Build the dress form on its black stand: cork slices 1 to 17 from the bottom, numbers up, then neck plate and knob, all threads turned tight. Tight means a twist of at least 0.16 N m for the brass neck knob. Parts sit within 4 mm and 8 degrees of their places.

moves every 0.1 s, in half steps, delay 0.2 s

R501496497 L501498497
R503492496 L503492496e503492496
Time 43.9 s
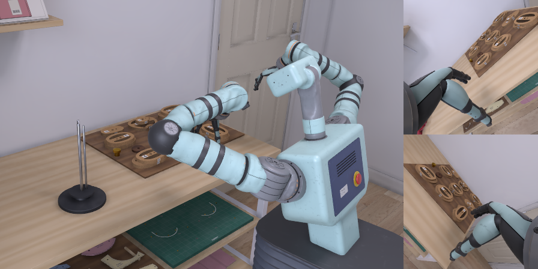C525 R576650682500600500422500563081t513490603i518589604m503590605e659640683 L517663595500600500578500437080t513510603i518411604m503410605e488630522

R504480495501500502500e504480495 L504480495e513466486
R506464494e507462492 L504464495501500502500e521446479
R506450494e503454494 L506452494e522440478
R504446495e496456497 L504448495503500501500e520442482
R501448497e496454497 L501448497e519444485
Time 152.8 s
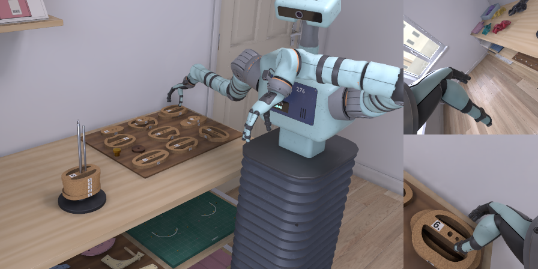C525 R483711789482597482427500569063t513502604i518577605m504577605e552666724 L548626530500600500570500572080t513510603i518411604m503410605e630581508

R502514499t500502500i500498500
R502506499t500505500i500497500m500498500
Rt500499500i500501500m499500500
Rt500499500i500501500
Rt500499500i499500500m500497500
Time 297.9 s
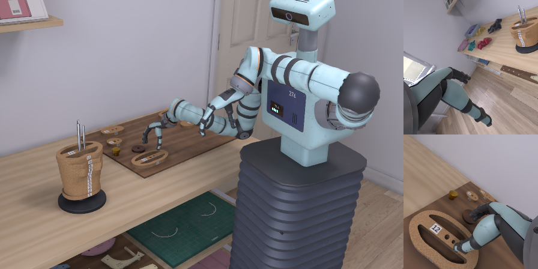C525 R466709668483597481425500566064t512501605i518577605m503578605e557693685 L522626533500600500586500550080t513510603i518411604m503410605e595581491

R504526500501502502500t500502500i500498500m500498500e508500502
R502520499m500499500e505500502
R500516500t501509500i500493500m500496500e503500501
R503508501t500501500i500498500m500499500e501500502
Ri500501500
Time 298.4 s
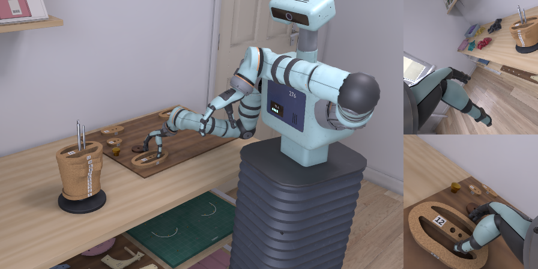C525 R466718668482597481427500568062t513502605i518576605m503577605e560693686 L522626533500600500586500550080t513510603i518411604m503410605e595581491

Rt500497500i500502500
Rt500501500i500499500m500497500
Rt500504500i500499500m500495500
Rt500504500
Rt500501500m500495500
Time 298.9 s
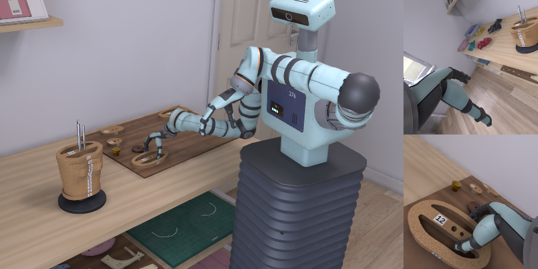C525 R467719668482597482427500568058t513504605i518575605m503574605e560693686 L522626533500600500586500550080t513510603i518411604m503410605e595581491

Rt500503500i500497500m500499500
Rt500512500i500491500m500497500
Rt501520498i499487499m500494499
Rt501521498i499487499m500493499
Rt501521497i499486499m500492499
Rt501521497
hold
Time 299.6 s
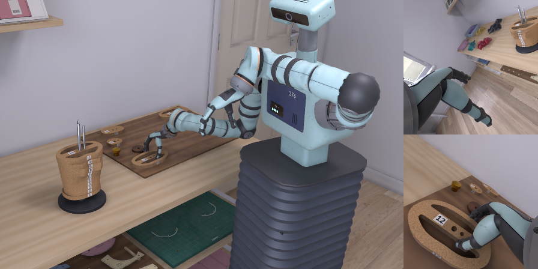C525 R467719668482597482427500568053t513507605i517572605m503572605e560693686 L522626533500600500586500550080t513510603i518411604m503410605e595581491

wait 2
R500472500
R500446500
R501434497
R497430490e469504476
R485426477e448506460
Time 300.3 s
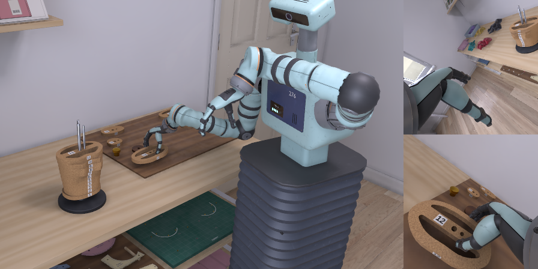C525 R466712668482597481427500568052t513507605i517572605m503572605e559693685 L522626534500600500586500550080t513510603i518411604m503410605e595581491

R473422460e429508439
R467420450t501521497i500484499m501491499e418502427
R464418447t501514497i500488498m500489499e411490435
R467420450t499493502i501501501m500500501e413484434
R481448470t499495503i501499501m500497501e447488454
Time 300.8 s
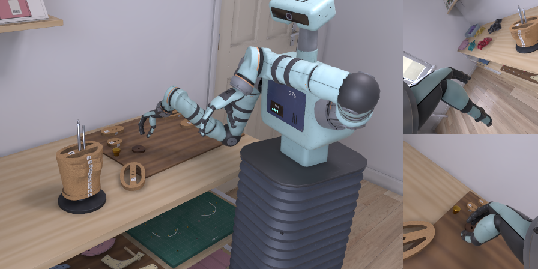C525 R460691658482597481427500568020t514528602i517557604m504563604e544695672 L522626533500600500586500550080t513510603i518411604m503410605e595581491

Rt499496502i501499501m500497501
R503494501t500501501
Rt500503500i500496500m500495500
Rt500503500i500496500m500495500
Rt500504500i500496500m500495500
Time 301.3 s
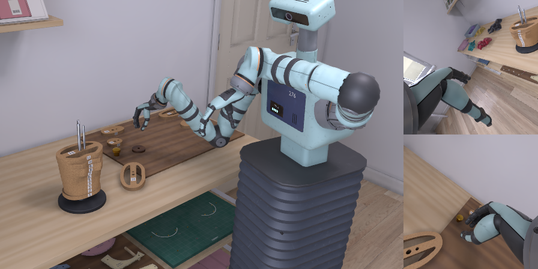C525 R456683653482597481427500568017t513526604i518553605m503556605e532692662 L522626533500600500586500550080t513510603i518411604m503410605e595581491

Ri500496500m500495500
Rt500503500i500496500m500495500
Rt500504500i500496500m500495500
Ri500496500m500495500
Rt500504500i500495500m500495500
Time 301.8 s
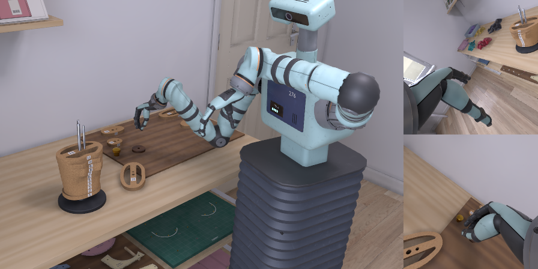C525 R456683652482597481427500568006t513530604i518547605m503549605e532692662 L522626533500600500586500550080t513510603i518411604m503410605e595581491

R502498499500498500500t500496500i500503500m500504500
R499502494500490500500t500489500i500512500m500511500
R497508490500482500500t500484500i500518500m500513500
R495516487500474500500t500482500i500518500m500515500
R493522483500468500500t500481500i500519500m500516500
